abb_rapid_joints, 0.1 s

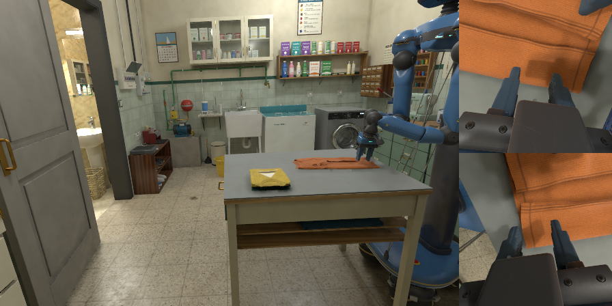R joints -32 -14 122 4 -99 -58, 326 -47 870, 10 14 -99, 100 0 10, 42. L joints -23 -5 114 7 -101 -66, 390 56 875, 8 -16 -98, -100 0 -8, 42. Torso joints 725. Base. Camera 1032 1379 1298, 7 -96 -27, -100 -6 -5
T_ROB_R: MoveAbsJ [-31.7,-13.7,121.6,3.7,-99.0,-58.0], vmax, fine, tool0;
T_ROB_R: g_MoveTo 42.4;
T_ROB_L: MoveAbsJ [-22.8,-5.0,114.3,7.1,-101.4,-65.8], vmax, fine, tool0;
T_ROB_L: g_MoveTo 42.2;
Set_torso [725.1];
Set_base [0.0,0.0,0.0];

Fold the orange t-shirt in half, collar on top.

T_ROB_L: MoveAbsJ [-26.3,-9.6,118.4,5.9,-100.4,-62.7], vmax, fine, tool0;
